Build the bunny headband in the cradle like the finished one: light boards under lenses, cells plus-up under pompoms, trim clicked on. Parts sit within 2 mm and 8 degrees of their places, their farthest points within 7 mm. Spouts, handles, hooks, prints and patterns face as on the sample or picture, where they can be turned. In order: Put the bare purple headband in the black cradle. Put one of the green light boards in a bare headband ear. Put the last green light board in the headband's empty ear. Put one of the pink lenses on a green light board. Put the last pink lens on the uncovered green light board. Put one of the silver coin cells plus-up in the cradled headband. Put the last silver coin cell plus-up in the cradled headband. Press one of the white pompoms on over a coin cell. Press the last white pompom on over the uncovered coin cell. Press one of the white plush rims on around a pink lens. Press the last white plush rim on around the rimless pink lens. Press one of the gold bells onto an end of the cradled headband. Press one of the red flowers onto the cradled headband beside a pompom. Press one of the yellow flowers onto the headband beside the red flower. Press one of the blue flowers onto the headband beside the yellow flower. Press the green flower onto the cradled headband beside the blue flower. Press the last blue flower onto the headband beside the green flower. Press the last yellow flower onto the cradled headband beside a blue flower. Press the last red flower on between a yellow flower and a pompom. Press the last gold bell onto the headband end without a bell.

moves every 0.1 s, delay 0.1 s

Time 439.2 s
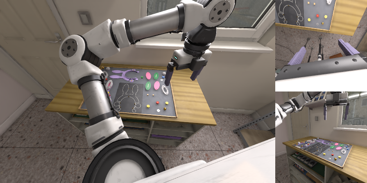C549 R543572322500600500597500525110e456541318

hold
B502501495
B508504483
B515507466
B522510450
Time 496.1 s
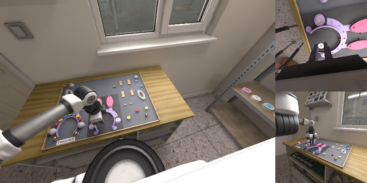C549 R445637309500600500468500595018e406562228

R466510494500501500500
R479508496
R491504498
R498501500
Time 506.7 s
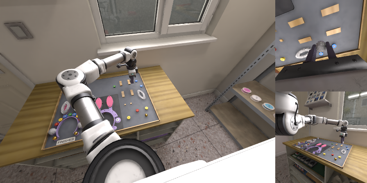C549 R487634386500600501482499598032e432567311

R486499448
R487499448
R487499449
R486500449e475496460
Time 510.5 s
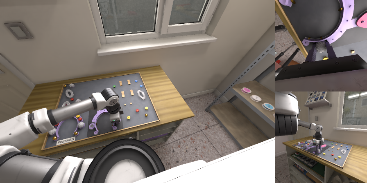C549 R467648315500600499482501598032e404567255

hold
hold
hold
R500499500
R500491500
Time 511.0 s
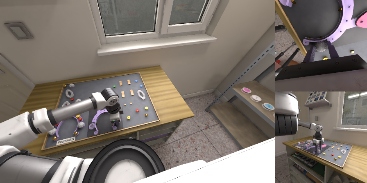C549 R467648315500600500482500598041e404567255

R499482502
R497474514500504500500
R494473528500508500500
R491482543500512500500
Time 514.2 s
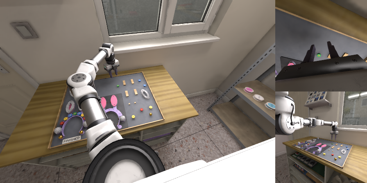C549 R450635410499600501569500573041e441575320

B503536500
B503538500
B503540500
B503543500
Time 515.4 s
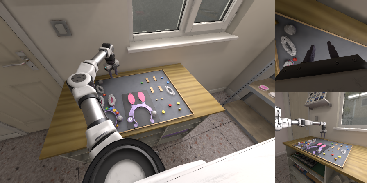C549 R450635410499600501569500573041e441575319

B503538501
B503535500
B503531500
B503528500
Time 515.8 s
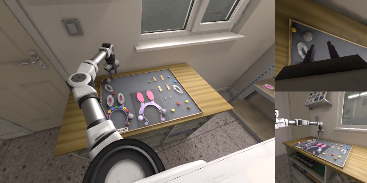C549 R450635410499600501569500573041e441575319

B502524500
B501520500
B501515500
B501510500
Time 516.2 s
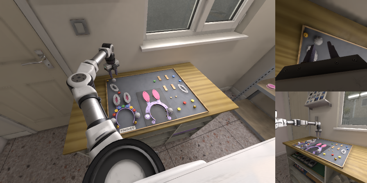C549 R450635410499600501569500573041e442575319

B501505500
hold
hold
hold
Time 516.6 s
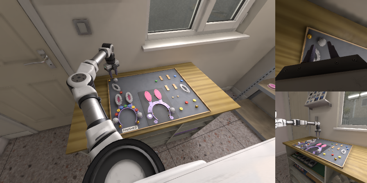C549 R450635410499600501569500573041e441575319

hold
hold
R502507499
R503513498500499500500
R504517497500498500500
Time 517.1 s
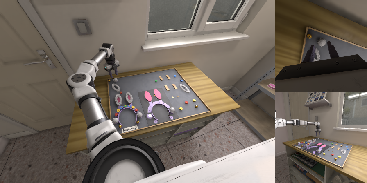C549 R450636410499600501569500573041e441576319

R503516498
R502517498
R501518499
R500515500
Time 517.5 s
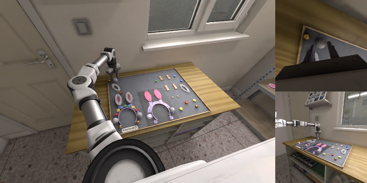C549 R451644409499600501567500574041e440580319

R500509500
R500504500
hold
hold
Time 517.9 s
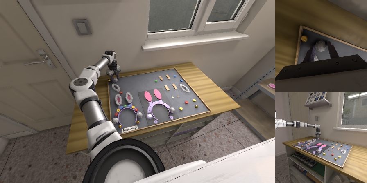C549 R451648409499600501567500574041e440581319

hold
R500500500500500499468
hold
hold
hold
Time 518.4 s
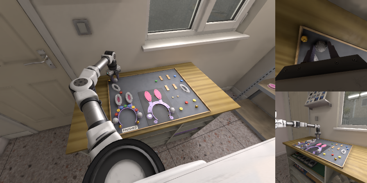C549 R451648409500600501567499574041e440581319

hold
hold
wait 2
R500495500
R500487500
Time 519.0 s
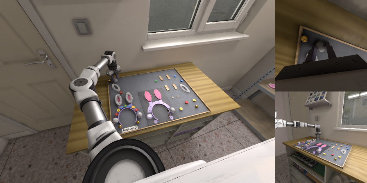C549 R451648409500600501567499574032e440581319

R503476497500499500500
R507465490500497500500
R515467479500495500500
R526481468500492500500
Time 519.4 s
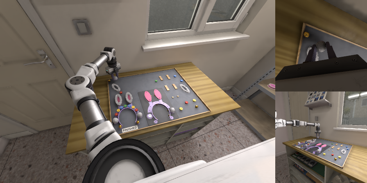C549 R453637406500600502565499576032e436574315

R532495460500490500500
R534500457500489500500
R534500457499490499500
R534499457499490499500
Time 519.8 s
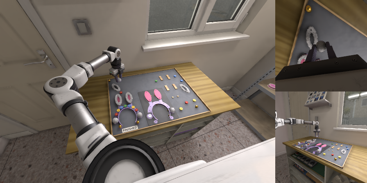C549 R464634392499600502556499583032e428571308

R534499457499489499500
R534500457499489500500
R535500457499490500500
R535499457500490499500
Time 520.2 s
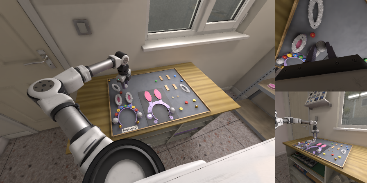C549 R480634372499600501541500591032e423566301

R534499457500489499500
R534499457499489499500
R535500458499490500500
R534500458500490500500
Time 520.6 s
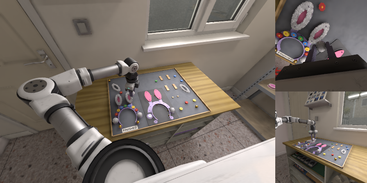C549 R492634356500600501528499596032e422564299

R534500457500490500500
R534499457499490499500
R534503458499490499500
R533508458499490499500
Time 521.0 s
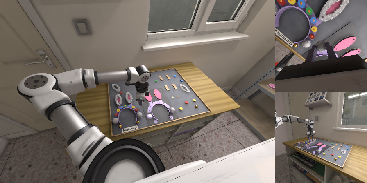C549 R506634338499600501514499599032e424561301

R528513463499491500500
R521514473499493500500
R513512484500496500500
R506506493
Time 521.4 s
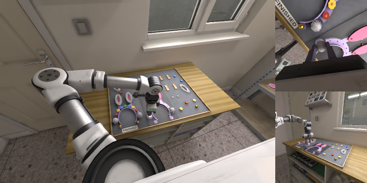C549 R517639323499600500502500600032e430561308

hold
hold
hold
hold
R499508501500499500500
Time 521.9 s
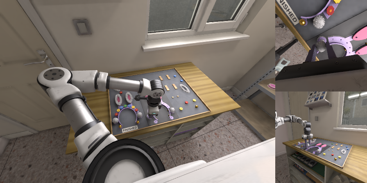C549 R518641321499600500501500600032e431562309

R499516503
R500515502
R500510501
R500506500
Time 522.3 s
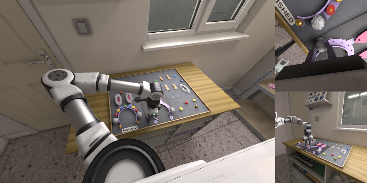C549 R518646322499600500500500600032e432564310

R500505500
R500506500
R500508500
R500510500
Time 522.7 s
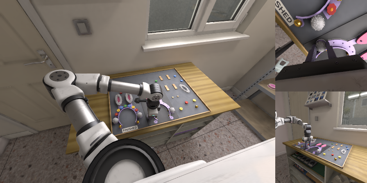C549 R518647322499600500500500600032e432565311

R500513500
R500512500
hold
R499504500
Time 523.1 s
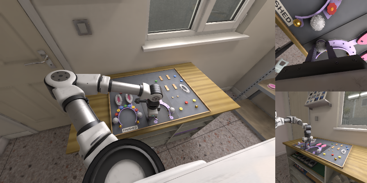C549 R518648322499600501500499600032e432566311

R499499500
R499497500
hold
hold
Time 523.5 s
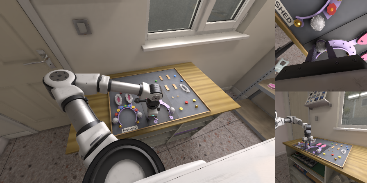C549 R518647322499600500500500600032e432565310

hold
R500500500501499500510
R500500500501499500509
hold
hold
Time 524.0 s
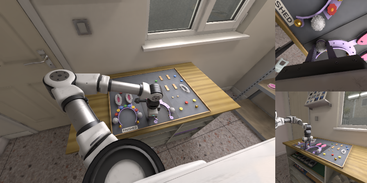C549 R518647322499600500499500600032e432565310

hold
hold
R500498500
R500489500
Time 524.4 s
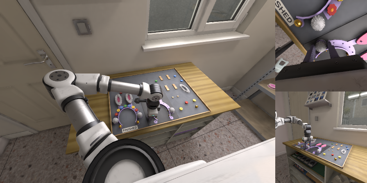C549 R518647322499600500499500600041e432565310

R500481500
R500485500
hold
R500500500
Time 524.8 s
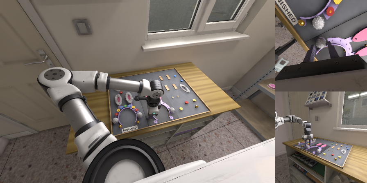C549 R518642322499600501499499600041e431562309

hold
R500499500500501500480
R499492502
R495486505500502500500
R483486516500506500500
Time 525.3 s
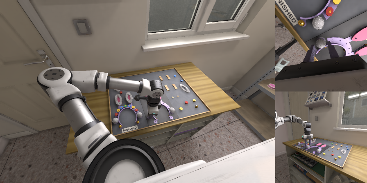C549 R518641322499600500500500600041e431561309

R470491528500510500500
R463496535500513500500
R462499535500514500500
R462501535500514500500e485510483
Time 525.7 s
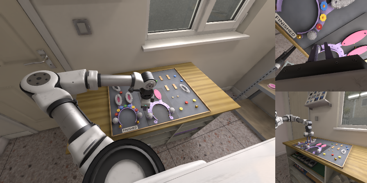C549 R506636334500600500515500599021e423561299

R462501536500514500500
R462501536500514500500
R462500535501514501500
R462500535501513501500
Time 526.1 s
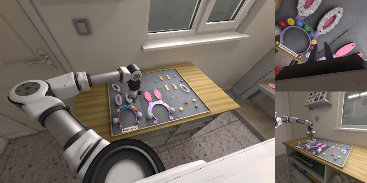C549 R492636347500600500532500595021e419564295

R462500535501514500500
R462501535500514500500
R462501535500514501500
R463501536501514501500
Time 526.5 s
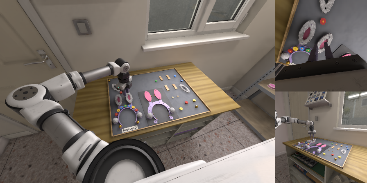C549 R476636362500600501550499587021e418566293

R463502536501514500500
R463504535500514500500
R464506533500513500500
R471507527501511501500
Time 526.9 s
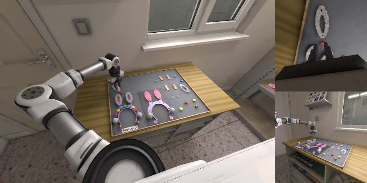C549 R461637377500600501566499575021e419570296

R479507520501508501500
R489504511
hold
hold
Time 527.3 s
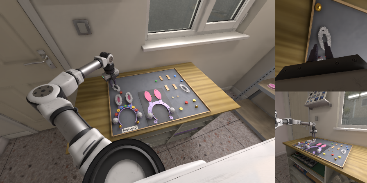C549 R452639386500600501574499567021e421572300

hold
R501507500500501500500
R501513500
R500517499
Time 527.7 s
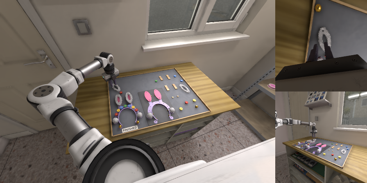C549 R452640386500600501575499566021e421573300

R499516499
R500516499
R501514499
R501509500
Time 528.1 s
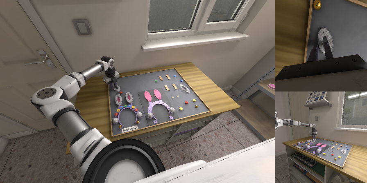C549 R452648386500600501575499566021e421577300

R500503500
hold
hold
R500500500500501500487
hold
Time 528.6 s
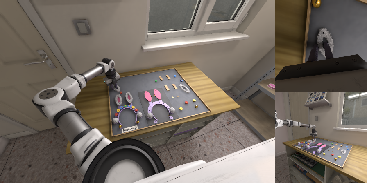C549 R452649385500600501575499566021e421577300

hold
hold
hold
hold
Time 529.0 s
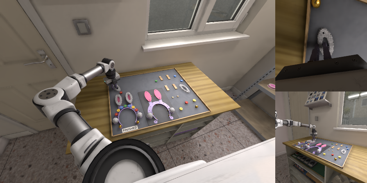C549 R452649385500600501576499565012e421577300

R500495500
R499486500
R502473499
R508460497499501500500
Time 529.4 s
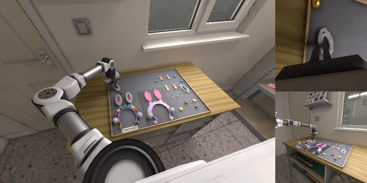C549 R452647385500600501576499565012e421576300

R522462493499504500500
R538479486500508500500
R549494481500511500500
R553500480500512500500
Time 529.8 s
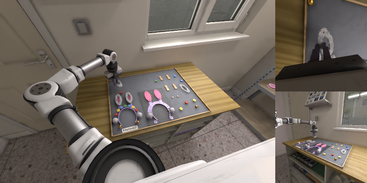C549 R460634382499600501579500561012e422569300

R553499481500512500500
R553499480499511500500
R553499480499511499500
R553500480500512499500
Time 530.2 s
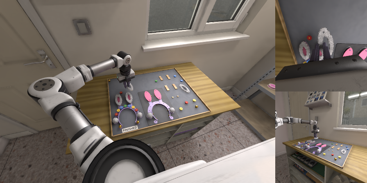C549 R485633372499600501589501545012e426567305

R553503480500512500500
R553507480500511500500
R546511483499509500500
R534513487499507499500
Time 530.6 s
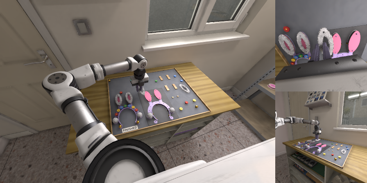C549 R504635365499600501595501532012e432567311

R521510492500505499500
R509505496
hold
hold
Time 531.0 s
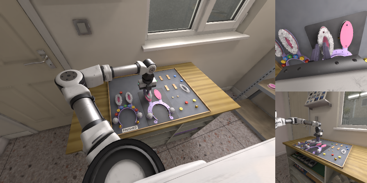C549 R514639361500600501597500524012e437569315

R500506500
R501511500
R501512500e501510502
R500510500
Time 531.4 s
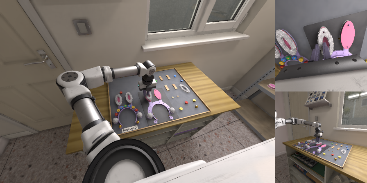C549 R514642361500600500597500525012e437570315

R500508500
R500507500
hold
R500502500
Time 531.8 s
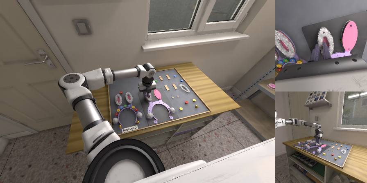C549 R514645361500600500597500525012e437573316

hold
hold
R500500500500500500510
R500500500500500500508
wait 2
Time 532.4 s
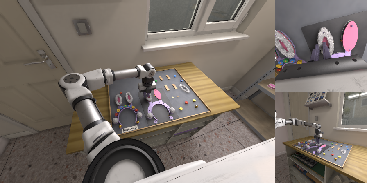C549 R514645361500600500597500525012e437573316

hold
hold
R500499500
R500494500
R501489501
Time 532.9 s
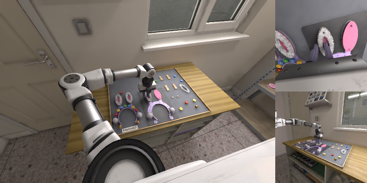C549 R514645361500600500597500525020e437573316

R507491503
R513496504
R511501503
R504505501
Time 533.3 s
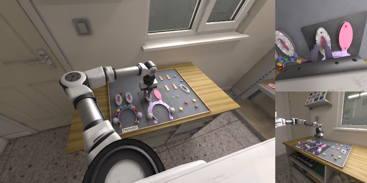C549 R517642362500600500597500524020e439572317

R501508500
R500510500
R500511500
R500514500
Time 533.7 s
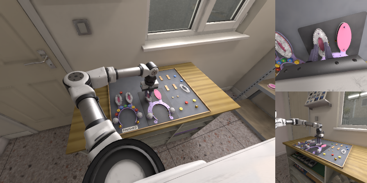C549 R518644362500600501597500525020e440573318

hold
R500513500
R500504500
R500496500
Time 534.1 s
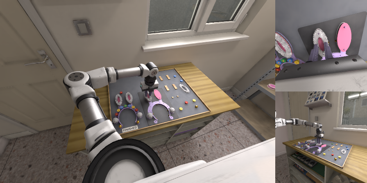C549 R518644363500600501597500524020e440573319

R500494500
hold
R500498500
hold
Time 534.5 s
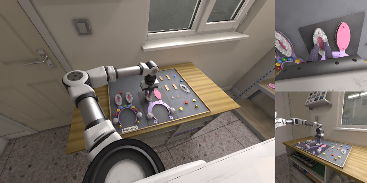C549 R518642362500600500597500525020e440572318

hold
hold
R501491501
R506483502
R523483507500498501500
